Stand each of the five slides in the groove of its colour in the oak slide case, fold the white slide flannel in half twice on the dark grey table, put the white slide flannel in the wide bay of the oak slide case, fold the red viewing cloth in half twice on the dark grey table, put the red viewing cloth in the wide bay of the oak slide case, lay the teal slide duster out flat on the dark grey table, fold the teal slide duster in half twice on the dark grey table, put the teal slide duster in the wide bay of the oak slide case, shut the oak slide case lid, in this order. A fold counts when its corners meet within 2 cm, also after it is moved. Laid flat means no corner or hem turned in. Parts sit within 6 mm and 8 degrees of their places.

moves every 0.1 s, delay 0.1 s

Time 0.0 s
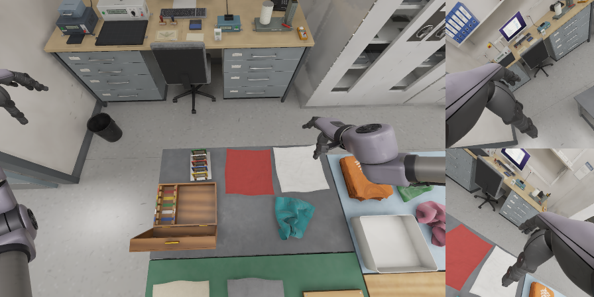C566 R577636319500600500497500600096t515488623i526605624m505606625r484606622l460602603e623534250 L363602331500600500503500400096t515512623i526395624m505394625r484394622l460398603e380606249

hold
B499501499
B498503495
B495506490
B493510484
B490513479
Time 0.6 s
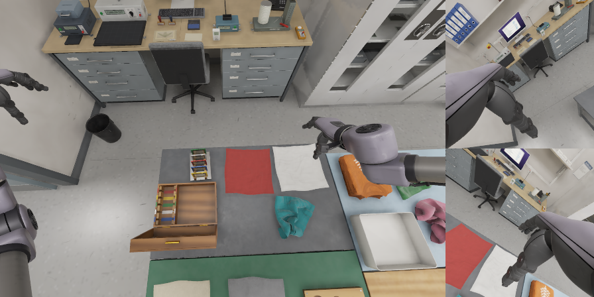C566 R578636319500600500497500600096t515488623i526605624m505606625r484606622l460602603e622534249 L363601332500600500503500400096t515512623i526395624m505394625r484394622l460398603e380606249

B488516475
B486519470
B484523464
B482526460
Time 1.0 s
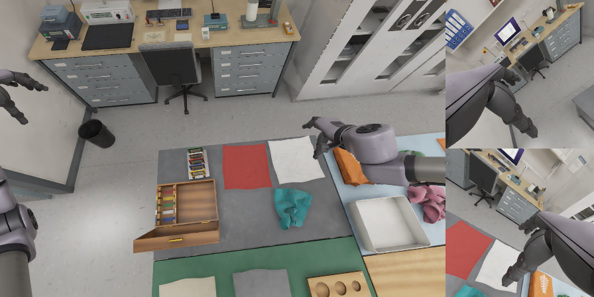C566 R577633317500600500498500600096t515488623i526605624m505606625r484606622l460602603e622531247 L363599331500600500502500400096t515512623i526395624m505394625r484394622l460398603e380603248

B479529455
B478531451
B476534446
B475536443
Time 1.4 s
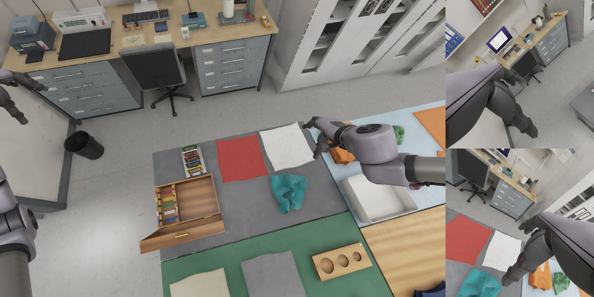C566 R577635314500600500499500600096t515488623i526605624m505606625r484606622l460602603e621533245 L363601331500600500501500400096t515512623i526395624m505394625r484394622l460398603e379605248

B473540439
B471542436
B470544432
B469546428
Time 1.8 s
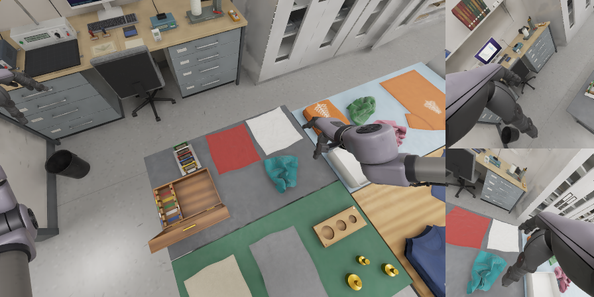C565 R580634317500600500500500600096t515488623i526605624m505606625r484606622l460602603e623532246 L366599335500600500500500400096t515512623i526395624m505394625r484394622l460398603e381603252

B468548426
B466551422
B465552421
B465552420
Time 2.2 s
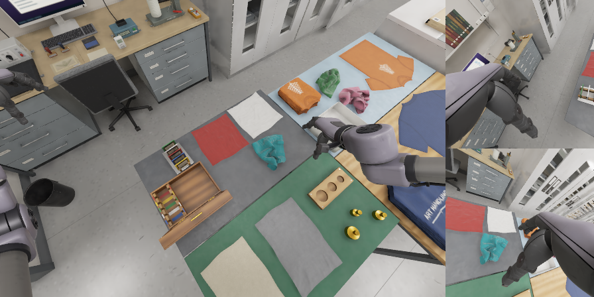C566 R580632313500600500500500600096t515488623i526605624m505606625r484606622l460602603e623531242 L366598331500600500500500400096t515512623i526395624m505394625r484394622l460398603e381602248

B465554418
B464555416
B463556414
B463557413
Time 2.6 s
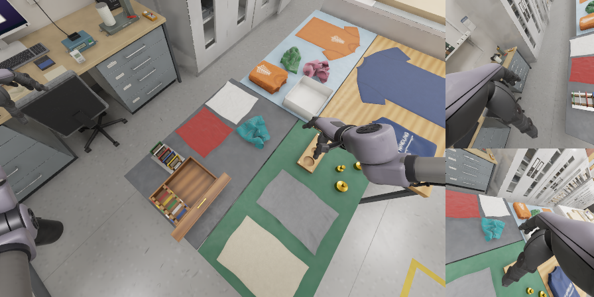C566 R578633314500600500499500600096t515488623i526605624m505606625r484606622l460602603e622532244 L364599331500600500501500400096t515512623i526395624m505394625r484394622l460398603e380603248

B463557414
B463558412
B463556414
B463557412
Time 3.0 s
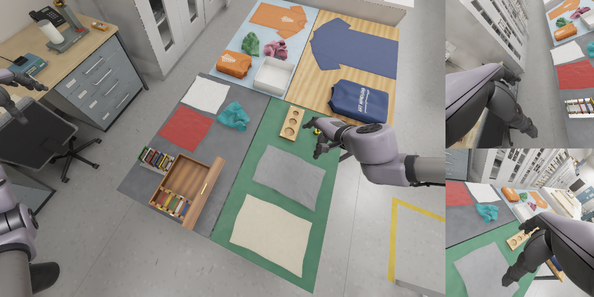C566 R576631314500600500500500600096t515488623i526605624m505606625r484606622l460602603e620529244 L362596333500600500500500400096t515512623i526395624m505394625r484394622l460398603e377600250

B463556415
B463557414
B464555416
B465554417
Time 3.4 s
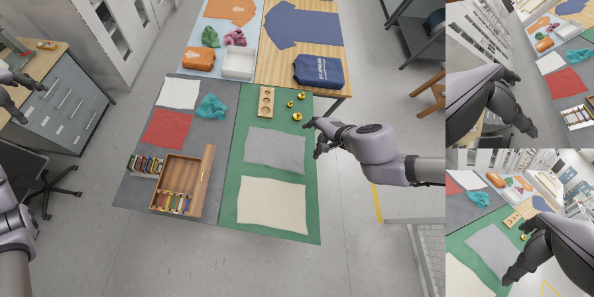C566 R574633314500600500500500600096t515488623i526605624m505606625r484606622l460602603e617532244 L360599332500600500501500400096t515512623i526395624m505394625r484394622l460398603e375603249

B466552420
B466552421
B467549424
B468547428
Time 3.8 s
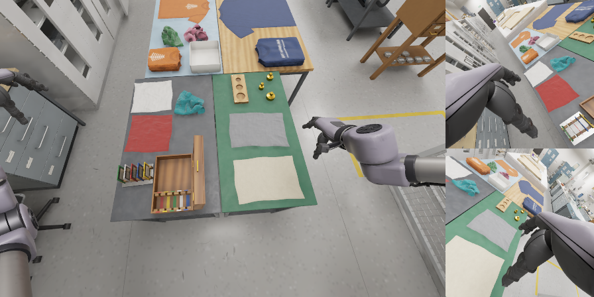C565 R579633316500600500499500600096t515488623i526605624m505606625r484606622l460602603e622532246 L365599334500600500501500400096t515512623i526395624m505394625r484394622l460398603e380603251

B469546429
B470544432
B472540437
B474538441
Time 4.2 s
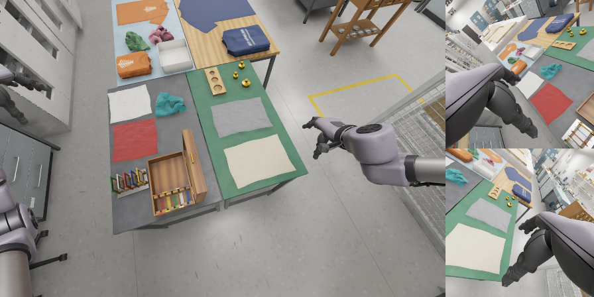C566 R578636314500600500498500600096t515488623i526605624m505606625r484606622l460602603e623534245 L364601329500600500502500400096t515512623i526395624m505394625r484394622l460398603e380605246

B476536445
B476534447
B478530453
B481527457
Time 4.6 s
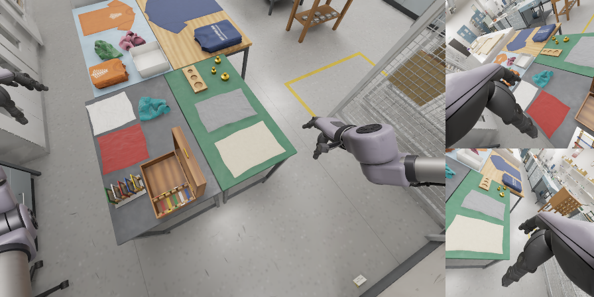C566 R578633321500600500497500600096t515488623i526605624m505606625r484606622l460602603e624531252 L364598334500600500503500400096t515512623i526395624m505394625r484394622l460398603e381603251

B483524462
B485521467
B486518471
B489515476
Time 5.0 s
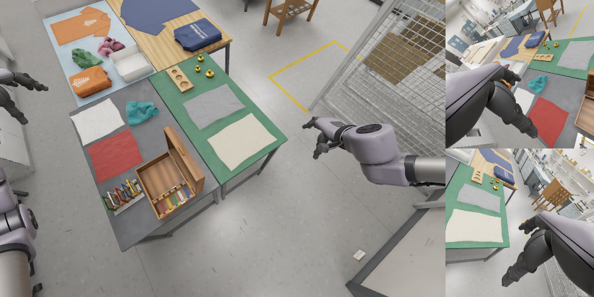C566 R577634315500600500498500600096t515488623i526605624m505606625r484606622l460602603e622532245 L363599330500600500502500400096t515512623i526395624m505394625r484394622l460398603e380603247

B491512481
B493509486
B496505491
hold
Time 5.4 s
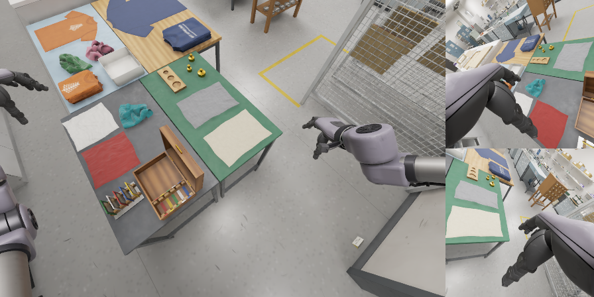C566 R574632321500600500496500600096t515488623i526605624m505606625r484606622l460602603e620530252 L360597331500600500504500400096t515512623i526395624m505394625r484394622l460398603e378602248

hold
hold
hold
L502510495500503500500t500499500i500501500m500501500r500501500l500501501
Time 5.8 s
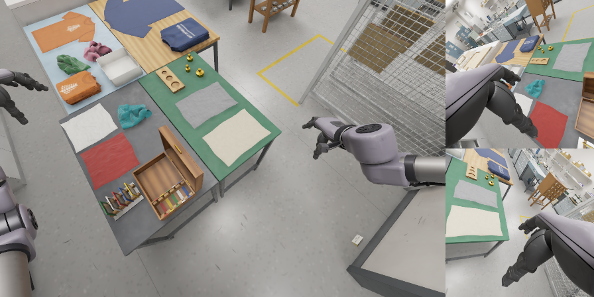C566 R574632321500600500496500600096t515488623i526605624m505606625r484606622l460602603e620530252 L360597331500600500504500400096t515512623i526395624m505394625r484394622l460398603e378602248

L504521489500506500500t500496501i500504501m500505500r500505500l501503502
L505528485500508500500t500493501i499507501m500508500r501508500l501506503
L505530485500509500500t500490501i499509501m500510500r501510500l502507503
L505532484500510500500t500489500i499510500m500510500r501510500l502508503
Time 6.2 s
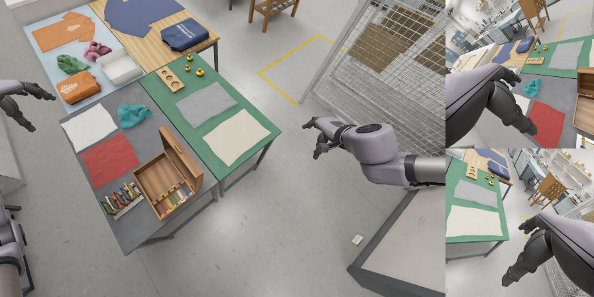C566 R574632321500600500496500600096t515488623i526605624m505606625r484606622l460602603e620530252 L361605327500600500497500400094t515508624i525399625m505399625r484399622l461402605e373603238

L506535482500511499500t500489500i499510500m500511500r501510500l502507503
L506538480500511499500t500490500i499510500m500511500r501510500l501506501
L507538480500512499500t500490500i499510500m500511500r501510500l501507500
L507539480500512499500t500489500i499510500m500510500r501511500l502509500
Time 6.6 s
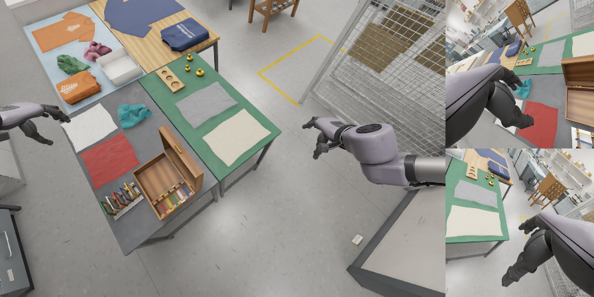C566 R574632321500600500496500600096t515488623i526605624m505606625r484606622l460602603e620530252 L364620319499600500481499402066t515494624i524413626m505413625r486412622l464414610e365599220

L507541479501512500500t500489500i499510500m500510500r501511500l502509500
L507542479501512500500t500490500i499511500m500511500r501511500l502510500
L507541479500513499500t500491500i499511500m500511500r501511500l502509500
L507541479500512499500t500490500i499506500m500511500l502509500
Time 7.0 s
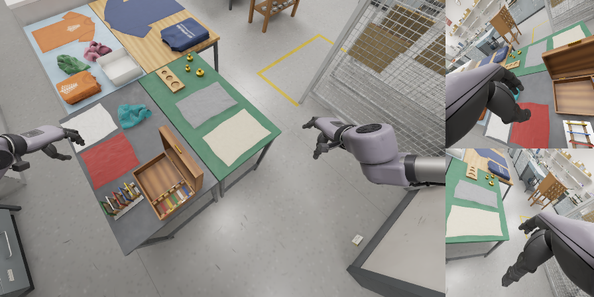C566 R574632321500600500496500600096t515488623i526605624m505606625r484606622l460602603e620530252 L367638310499600500463500407039t515481624i523426626m505426625r487426622l466426610e359585207

L506541478500512500500t500491500i499506500m500505500r500505500l501504500
L506540479500512500500t500497500i500505500m500503500r500504500l501504499
L507540480500512500500i500503500
L507538481500511500500t500495498i500504498m500503499
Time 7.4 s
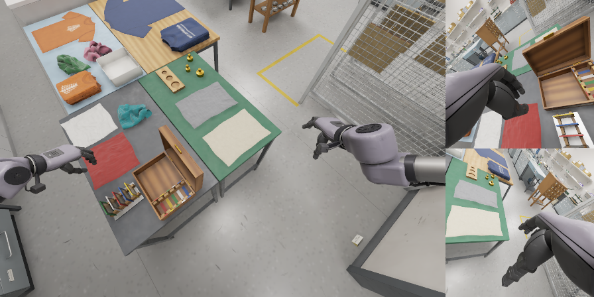C566 R574632321500600500496500600096t515488623i526605624m505606625r484606622l460602603e620530252 L370655301500600500447500415020t515471625i522435626m505436625r488435622l468434610e359585204

L506535482500511500500t500498500i500501500m500501500
L506533483499510500500
L506532483499510500500
L505528485500509500500
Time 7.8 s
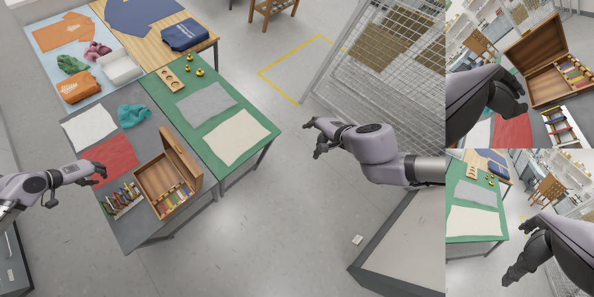C566 R574632321500600500496500600096t515488623i526605624m505606625r484606622l460602603e620530252 L373671293500600500434500425017t515469624i522437626m505437625r488436622l468436609e363598200

L504523488500507500500
L503514493500504500500
hold
hold
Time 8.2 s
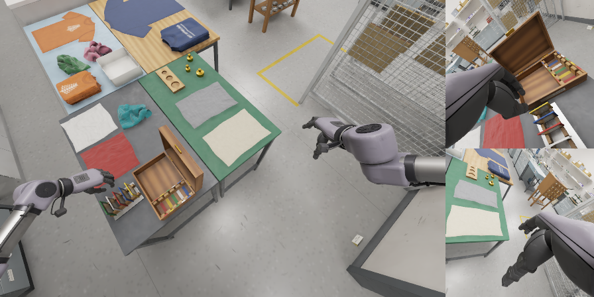C566 R574632321500600500496500600096t515488623i526605624m505606625r484606622l460602603e620530252 L375681288500600500426500432017t515470624i522437626m505437625r488436622l468436609e367606198

hold
L498510500
L497520500
L498527500
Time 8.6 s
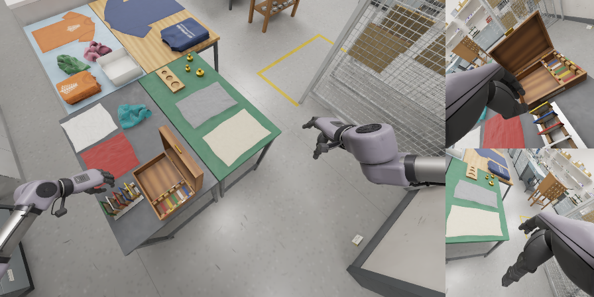C566 R574632321500600500496500600096t515488623i526605624m505606625r484606622l460602603e620530252 L374682288500600500426500433017t515470624i522437626m505437625r488436622l468436609e368608198

L496530501
L495533500
L496533500
L496533500
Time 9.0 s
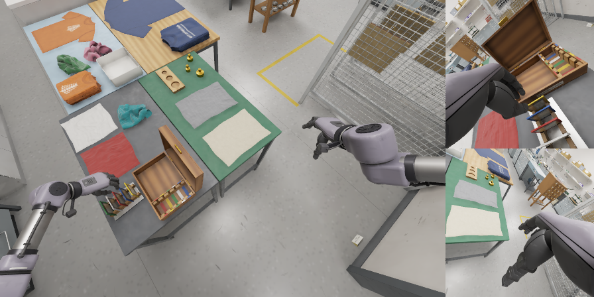C566 R574632321500600500496500600096t515488623i526605624m505606625r484606622l460602603e620530252 L373695288501600500426500432017t515470624i522437626m505437625r488436622l468436609e376620202

L496532500
L496528500
L497523500
L499512501
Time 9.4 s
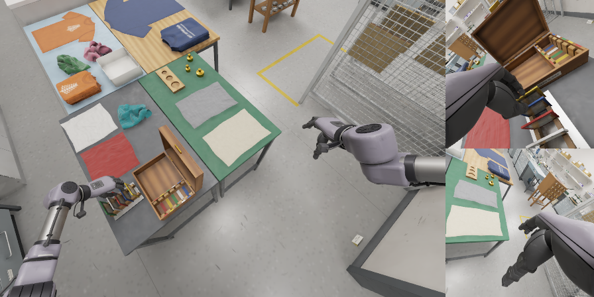C566 R574632321500600500496500600096t515488623i526605624m505606625r484606622l460602603e620530252 L371707288501600500426501432017t515470624i522437626m505437625r488436622l468436609e384628208

L499504500
hold
hold
L501504500t500498500i500501500m500501500r500501500
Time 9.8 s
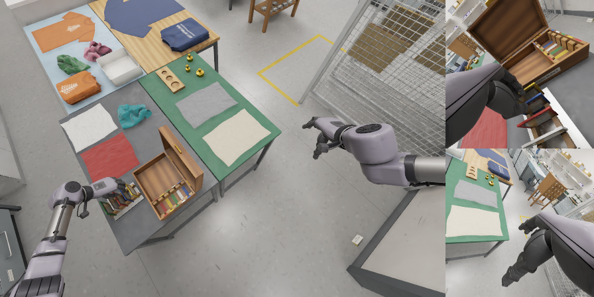C566 R574632321500600500496500600096t515488623i526605624m505606625r484606622l460602603e620530252 L371712288500600500426500432017t515470624i522437626m505437625r488436622l468436609e385630210

L501508500l500501500
L501509500t500499500r500501500
L500508501
L499509501
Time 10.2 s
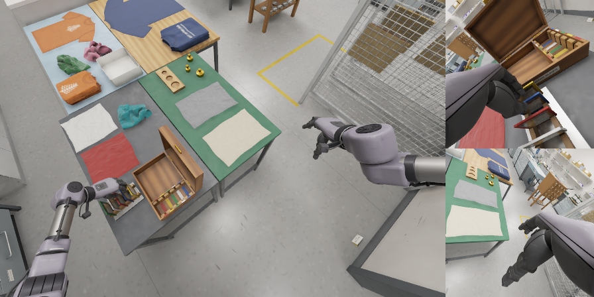C566 R574632321500600500496500600096t515488623i526605624m505606625r484606622l460602603e620530252 L371715288500600500426500432015t515468624i522438626m505438625r488437622l468437609e387631211

L500509500
L501509500
L500511498
hold
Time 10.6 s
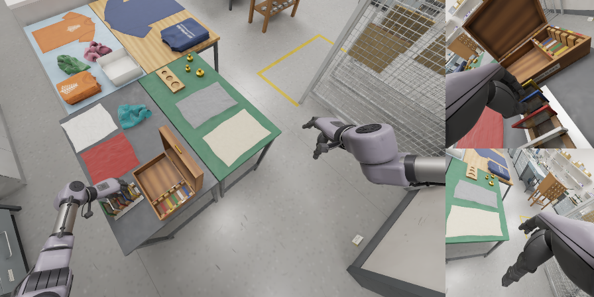C566 R574632321500600500496500600096t515488623i526605624m505606625r484606622l460602603e620530252 L371717289501600501426501433014t515468624i522438626m505440624r488438622l469437609e388632214

hold
L502510495m500496503
Lm500495503
L502510495497499501500m500494504
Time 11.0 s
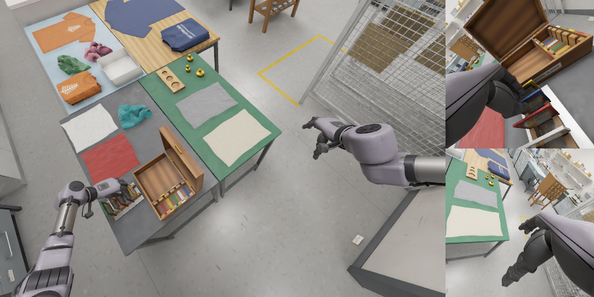C566 R574632321500600500496500600096t515488623i526605624m505606625r484606622l460602603e620530252 L371717290501600502426502433013t515468624i522438626m505442623r488438622l469437609e389632214

Lm500493504
hold
Lt500498500i500503500m500497503r500502500
Lt500495500i499507500m500503501r500505500l501503500
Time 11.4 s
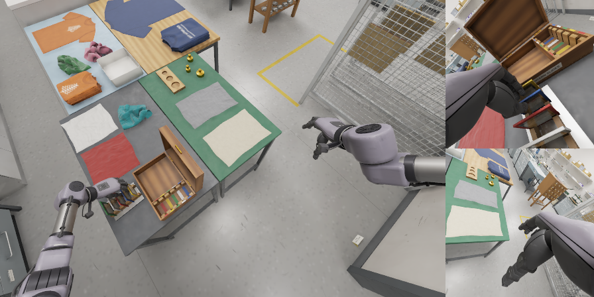C566 R574632321500600500496500600096t515488623i526605624m505606625r484606622l460602603e620530252 L371717290501600503426502432014t515468625i522438626m505440625r488438622l469437609e388632214

Lt500495500m500504501r500505500
Lt500495500i499508499m500503501r500505500l501503500
Lm500499502r500505500l501503500
Lt500494498i500504498m500497501r501507500l501506500
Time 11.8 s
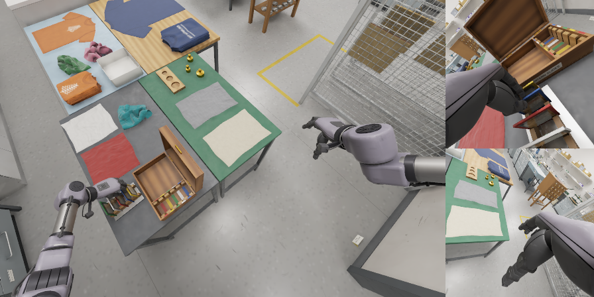C566 R574632321500600500496500600096t515488623i526605624m505606625r484606622l460602603e620530252 L371717290501600502426502432003t515464625i521445626m505447624r488442622l469439609e389632214

Lt501487495i500505497m500498500l502508500
Lt502483493i499508496m500499500
Lm500500501r500504498
Lt502484494
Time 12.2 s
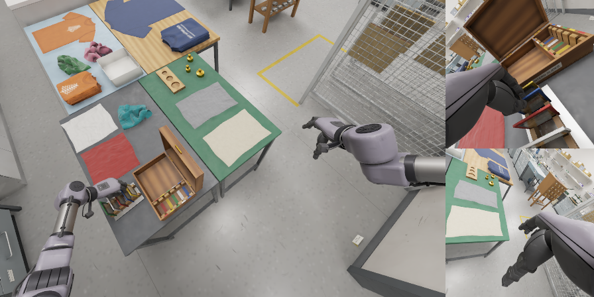C566 R574632321500600500496500600096t515488623i526605624m505606625r484606622l460602603e620530252 L371717290500600502426502432000t515462624i521448625m505447623r489448623l471447609e389632214

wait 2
L502506494t501491497i500504498r500502499
L502503494t500499500i500501500m500499500r500501500
L502502495t500501500i500499500r500499500l500499500
L501499497m500499500
